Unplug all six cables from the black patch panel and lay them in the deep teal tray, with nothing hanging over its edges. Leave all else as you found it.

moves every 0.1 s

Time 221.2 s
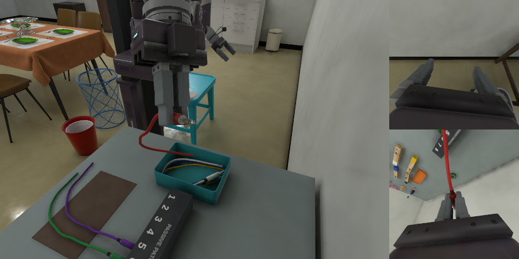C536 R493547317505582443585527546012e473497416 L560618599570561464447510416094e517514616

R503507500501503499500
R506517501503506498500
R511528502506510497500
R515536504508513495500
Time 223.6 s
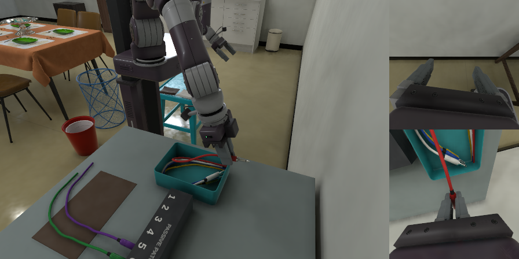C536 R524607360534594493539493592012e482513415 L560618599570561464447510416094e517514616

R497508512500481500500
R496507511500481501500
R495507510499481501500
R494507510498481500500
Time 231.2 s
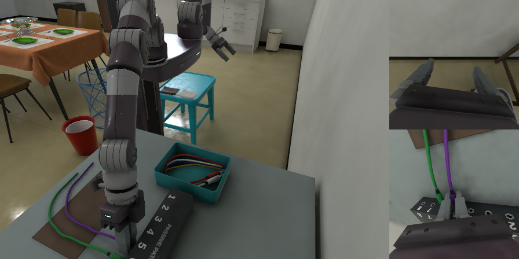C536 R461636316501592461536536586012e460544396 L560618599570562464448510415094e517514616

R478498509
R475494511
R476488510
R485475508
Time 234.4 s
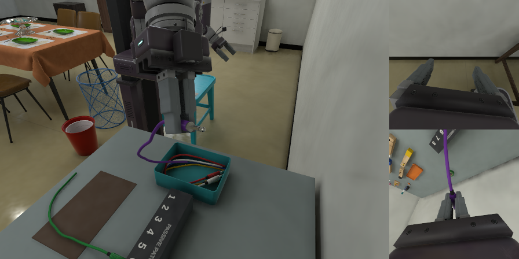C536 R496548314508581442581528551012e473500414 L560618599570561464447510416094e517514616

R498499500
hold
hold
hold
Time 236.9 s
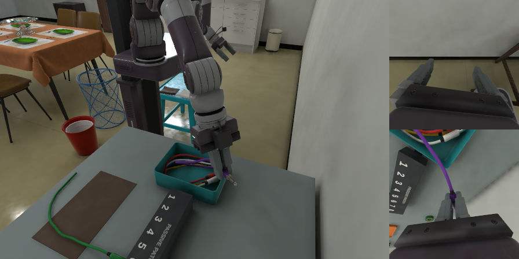C536 R519602343524594475589489545012e481514412 L560618599570561464447510416094e517514616

R506515519502481498500
R505513517501481499500
R504511515501480499500
R503510514501480499500
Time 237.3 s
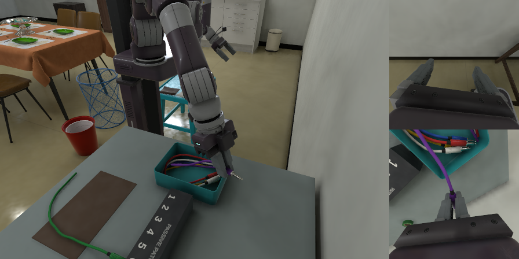C536 R521608350531594484572487568012e481517413 L560618599570561464447510416094e517514616

R502509514501481499500
R502508513500481499500
R501507513500481499500
R500507514501481499500
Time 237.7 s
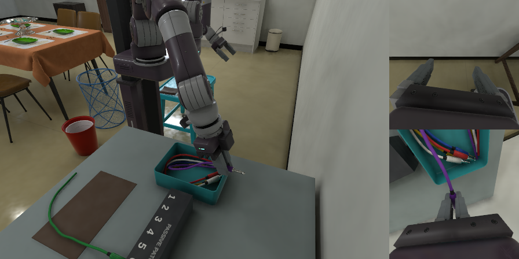C536 R522611355535593494550486585012e480519412 L560618599570561464447510416094e517514616

R500506513501481499500
R499506513500481500500
R498506513500481500500
R497506513500481500500
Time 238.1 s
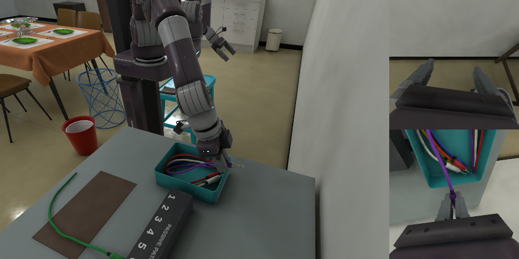C536 R522614361536593504524486596012e480521411 L560618599570561464447510416094e517514616

R496505513500481500500
R495504513500481500500
R494504513500481501500
R493504512500481501500
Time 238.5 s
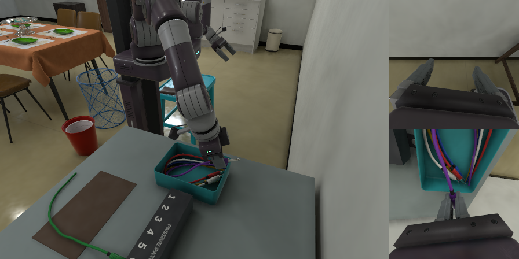C536 R520616366532594513496487599012e480523411 L560618599570561464447510416094e517514616

R493505511499481501500
R492506510498481501500
R492507509498481501500
R493508508498481501500
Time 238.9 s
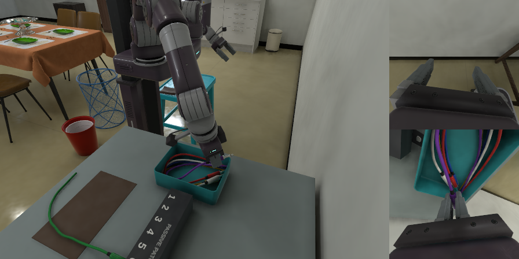C536 R517619370526594519469489594012e481524411 L560618599570561464447510416094e517514616

R494510505497482501500
R494512502496482501500
R496515499495483501500
R497517496494484501500
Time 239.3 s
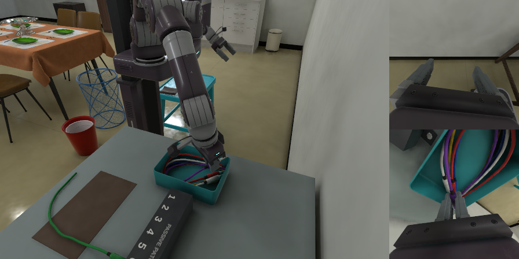C536 R515625371520596520445494584012e482527410 L560618599570561464447510416094e517514616

R498518494494487501500
R499517492494490501500
R501514492494493500500
R501512493495495500500
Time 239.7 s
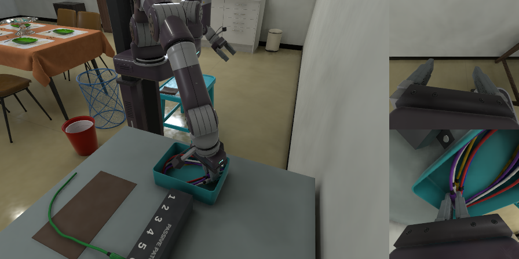C536 R515632368516598514434500576012e484532409 L560618599570561464447510416094e517514616

hold
R500502499
hold
hold
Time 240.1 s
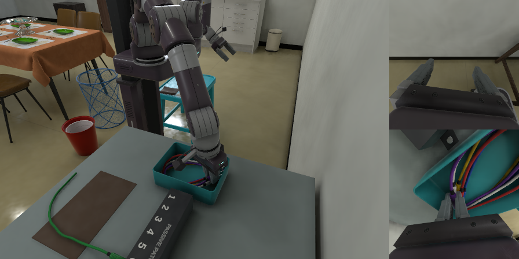C536 R515633367516598513434501575012e484534408 L560618599570561464447510416094e517514616

hold
hold
hold
hold
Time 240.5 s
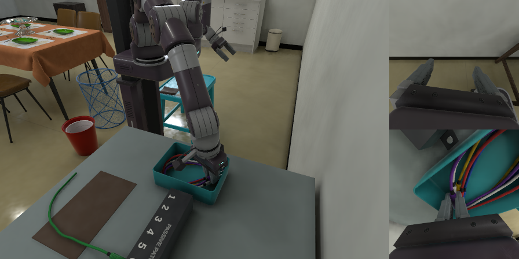C536 R515633367516598513434501575012e484534408 L560618599570561464447510416094e517514616

hold
hold
hold
hold
R500500500500500499512
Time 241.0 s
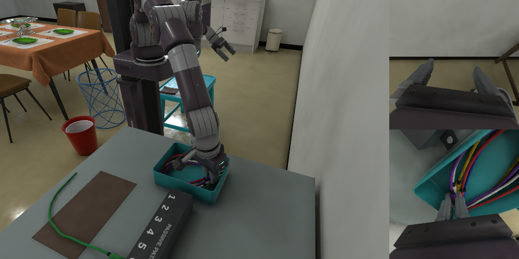C536 R515633367516598513434501575012e484534408 L560618599570561464447510416094e517514616

hold
hold
hold
R499496499
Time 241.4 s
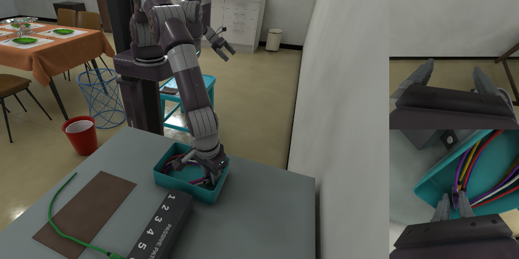C536 R515633367517598513434501575024e484534408 L560618599570561464447510416094e517514616

R496487496499502500500e498487500 Le500500499
R492477492498506500500e495477501 Le500500498
R486469486496511500500
R480467480495515500500
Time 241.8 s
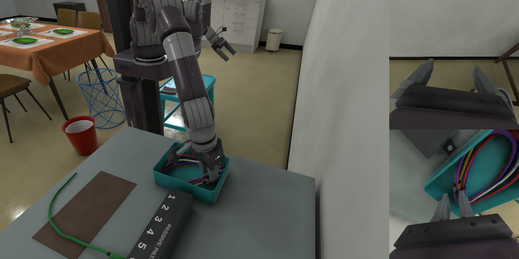C536 R512625364518598508440504580024e482526409 L560618599570561464447510416094e517514616

R476472477494517500500
R475479475494519500500
R473485473494519501500
R472489472494519501500
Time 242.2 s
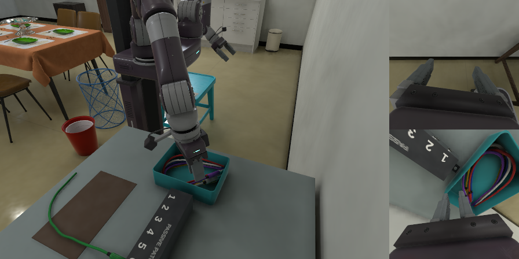C536 R501615354518598495464512592024e475519410 L560618599570561464447510416094e517514616

R469492471494518500500
R467495470494519500500
R465497469494519500500
R463500467493519501500
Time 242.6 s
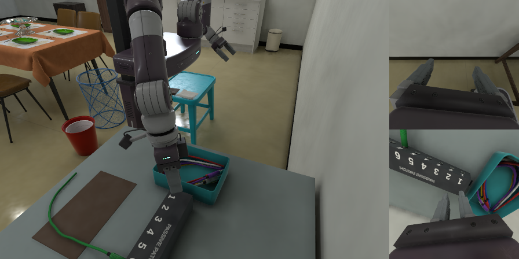C536 R488613341515597482490520598024e469519408 L560618599570561464447510416094e517514616

R461503466493518501500
R460506466493519501500
R460508465493519500500
R463512466494518500500
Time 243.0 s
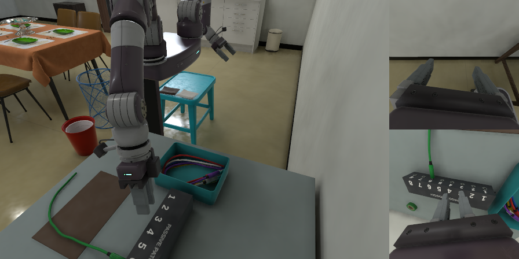C536 R471615327508595470517528594024e463524403 L560618599570561464447510416094e517514616

R467514468494516501500
R473516473495513501500
R481514480496510501500
R489510487497506501500
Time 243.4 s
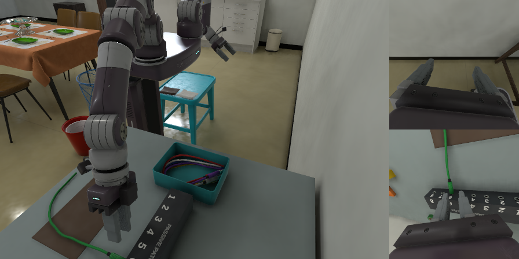C536 R459621315502593463535534587024e459534397 L560618599570561464447510416094e517514616

R496505494
R499501499499501500500
hold
hold
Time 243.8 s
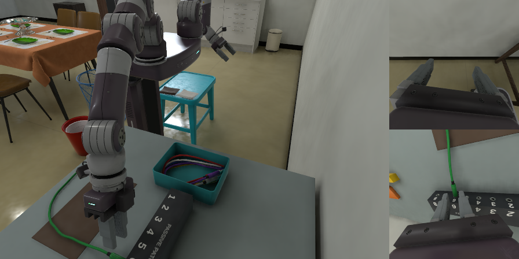C536 R458622314500592462537535586024e458536396 L560618599570561464447510416094e517514616

hold
R501500500
hold
hold
R501499501
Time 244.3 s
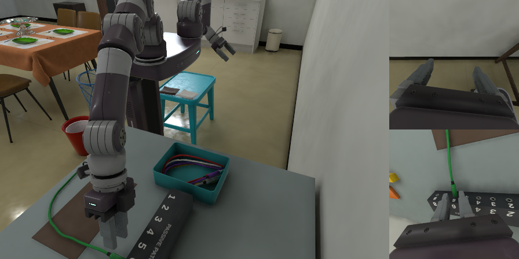C536 R458622314500592462537535586024e458536396 L560618599570561464447510416094e517514616

hold
hold
R500507497
R499514494
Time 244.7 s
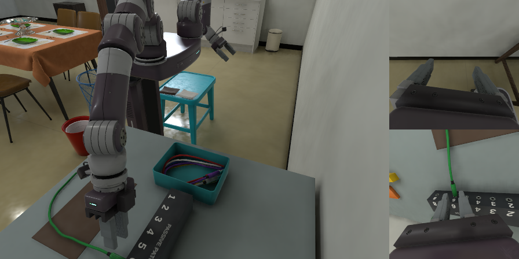C536 R458623313500592462537535586024e458537396 L560618599570561464447510416094e517514616

R499518492
R499518492
R500517493
R500515494
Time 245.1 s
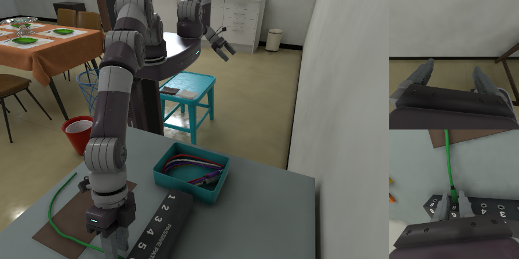C536 R458631310500593462537535586024e458546393 L560618599570561464447510416094e517514616

R500513495
R500511495
R500506497
hold
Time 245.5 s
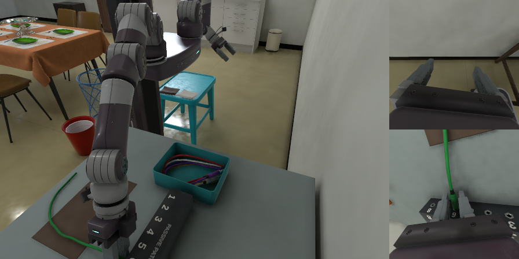C536 R458636308500593462537535586024e458552392 L560618599570561464447510416094e517514616

hold
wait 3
R500499500
hold
hold
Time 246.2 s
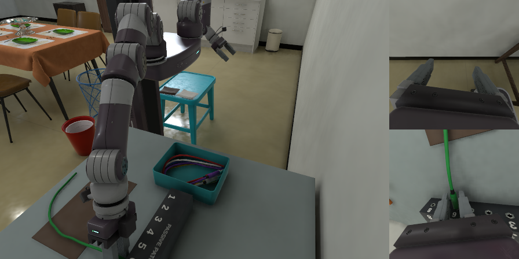C536 R458636308500592462537535586024e458552392 L560618599570561464447510416094e517514616

R500499500500499500476
hold
hold
hold
R499499500
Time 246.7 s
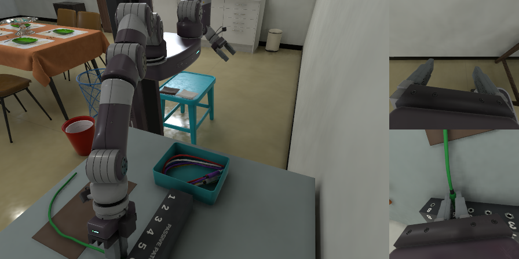C536 R458636308501593462536535586012e458552392 L560618599570561464447510416094e517514616

R495499502
R490499504
R483499507
R477498510
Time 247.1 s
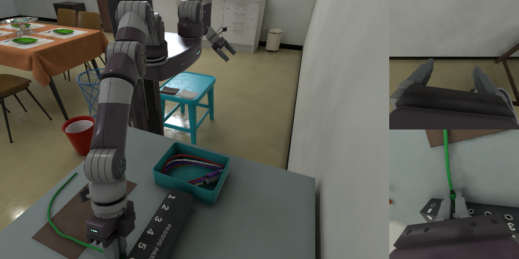C536 R456636309502592462536535586012e457550392 L560618599570562464448510416094e516514616

R473494512500501500500
R476487510e490488508
R484473506499503499500
R489463506499505498500
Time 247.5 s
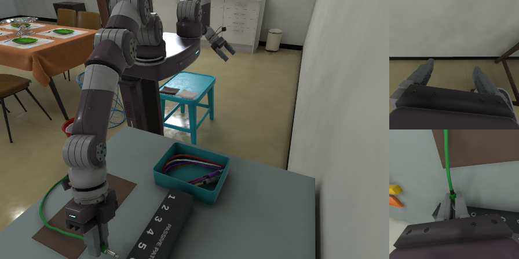C536 R446628312501592460539536584012e452544395 L559618599570561464447511416094e517514616

R491452505499506497500
R494446504499507496500
R497444504499507496500
R500444504499507496500
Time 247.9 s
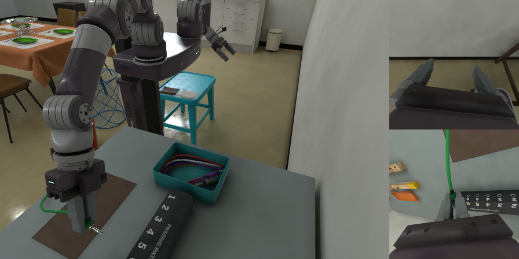C536 R445606314502590457549536579012e451528400 L560618599570561464447511416094e517514616

R504443504498508496500
R508443504498508495500
R512444504498508495500
R514445503499508495500
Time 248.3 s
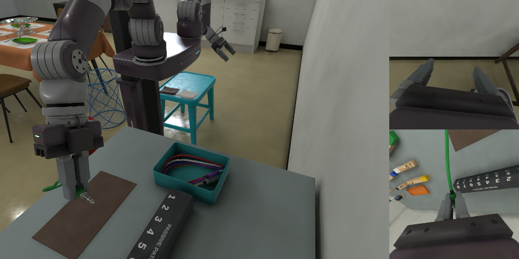C536 R448583316503589454560536571012e453513407 L560618599570561464447510416094e517514616

R516446504499508495500
R518446504498508495500
R521448504497510494500
R525450504496513493500e511481515
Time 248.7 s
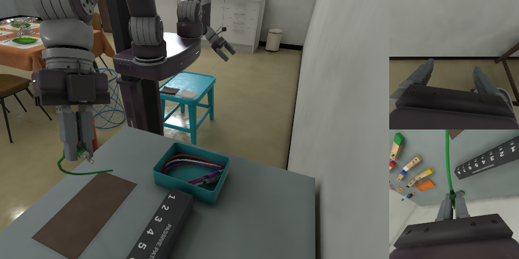C536 R456561317503586449572533561012e456502413 L560618599570561464447510416094e517514616

R527459505496515492500e512485516
R528467505496516491500e512487515
R527475505495516490500e511489514
R525482504495515491500
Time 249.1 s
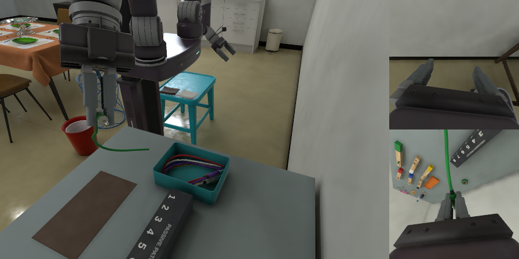C536 R467548319501582443588526539012e461496420 L560618599570561464447510416094e517514616

R522488504496514492500
R520492503496512492500
R516496503497510493500
R513497502498508495500
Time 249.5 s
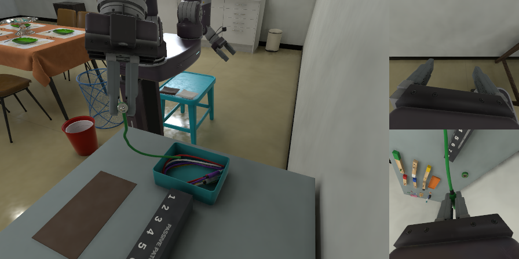C536 R475545321500579438596518523012e465494424 L560618599570561464447510416094e516514615

R510499502498507496500
R507499501498505497500
R504499501
hold
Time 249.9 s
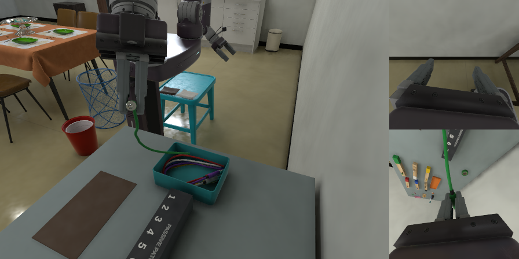C536 R478545321499578437597515517012e466494425 L560618599570561464447510416094e516514615

hold
hold
hold
hold
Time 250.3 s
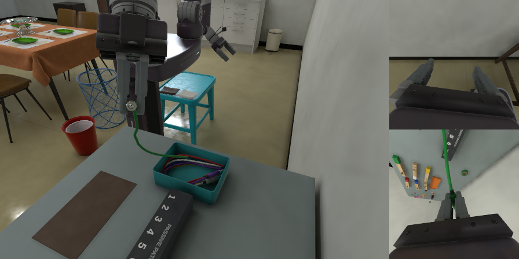C536 R478545321499578437597515517012e466494425 L560618599570561464447510416094e516514615

R499500500
hold
hold
hold
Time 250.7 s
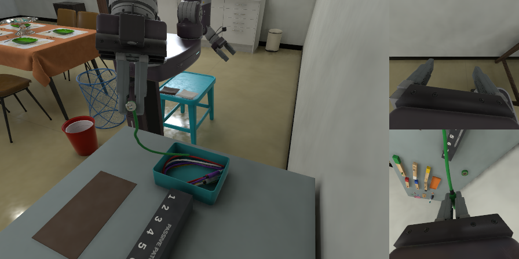C536 R477545321499578437597515517012e466494425 L560618599570561464447510416094e516514615

hold
hold
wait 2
R501506500502503499500
R503514501505507499500
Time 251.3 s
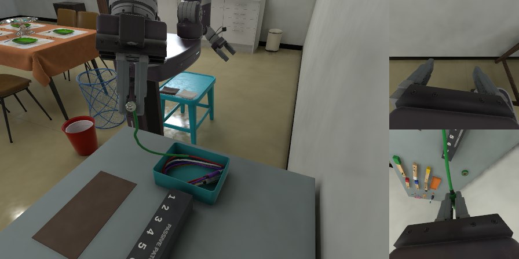C536 R478546321498578438598514515012e467495424 L560618599570561464447510416094e516514615

R505523503508510498500
R507530504510512496500
R509536506511514494500
R513539509511514493500e509508482 Le500500499
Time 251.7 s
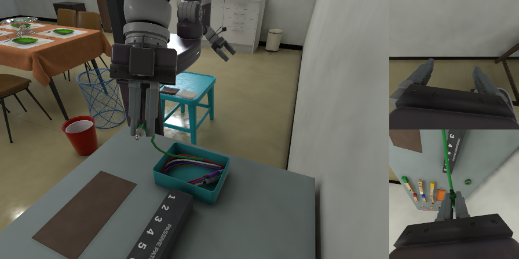C536 R480558323493586450600508500012e470499418 L560618599570561464447510416094e516514615

R518542513512513492500
R523545516512511490500
R529545521510507490500
R535540524508501490500
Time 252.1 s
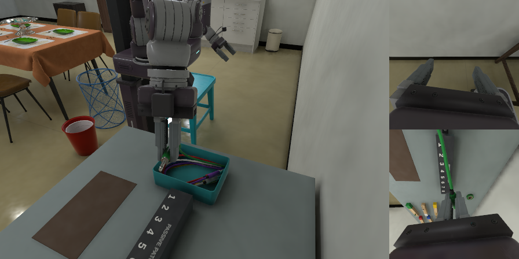C536 R490577329498594465599497484012e474504413 L560618599570561464447510416094e516514615

R539533528506494491500
R542526529504487493500
R540518527501483495500
R535512524500481496500
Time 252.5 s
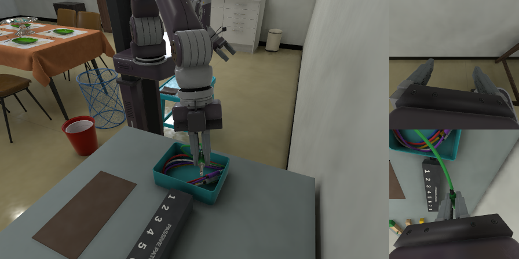C536 R507589340511595472599488499012e478506415 L560618599570561464447510416094e516514615

R527509520499480497500
R522508517498479497500
R518507515497479498500
R515506514496480498500
